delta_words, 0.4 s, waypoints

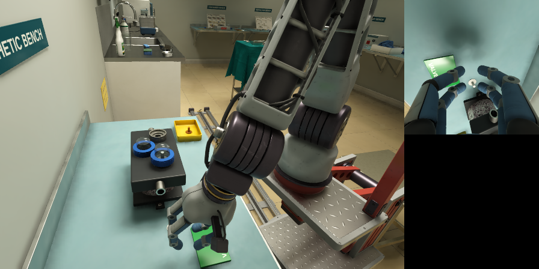R -5 406 287, -31 95 10, -94 -29 -19, 22, tips 18 -19 146, 18 19 147, -18 19 147, -18 -19 147. Base. Camera 490, 3 51 86, 100 -6 0

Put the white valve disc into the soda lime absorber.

R left 5 down 9 tipaway 10 ccw 24 tipright 3 open 1t500500500i500500500m500500500r500500500 B500500500
